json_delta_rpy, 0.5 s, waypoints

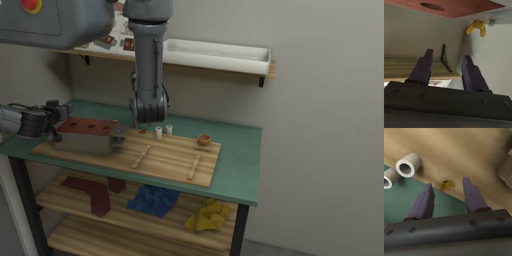R 422 -57 69, 4 1 -100, -65 76 -2, 52. L 274 215 168, 93 32 -21, -33 95 -1, 51. Base. Camera -598 -504 651, 86 19 -47, 24 -97 5

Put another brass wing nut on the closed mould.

{"right": {"position": {"x": 26.5, "y": 10.6, "z": -24.0}, "rotation": {"roll": -0.3, "pitch": 2.3, "yaw": 4.5}}, "left": {"position": {"x": -0.5, "y": 0.0, "z": -0.1}, "rotation": {"roll": -0.1, "pitch": 0.1, "yaw": 0.0}}, "base": {"forward": 0.0, "left": 0.1, "turn_left": 0.0}}
